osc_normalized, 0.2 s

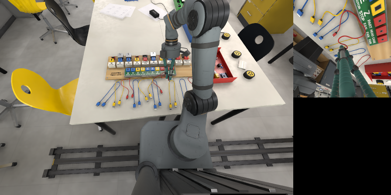R 450 26 109, -37 -8 -92, 90 21 -38, 15. Base. Head 0 63. Camera 3 169 700, 45 0 -89, 0 -100 0

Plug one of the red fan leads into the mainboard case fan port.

[0.068, -0.062, 0.077, 0.048, -0.226, -0.052, 1.00, 0.000, 0.000, 0.000, 0.000, 0.000]
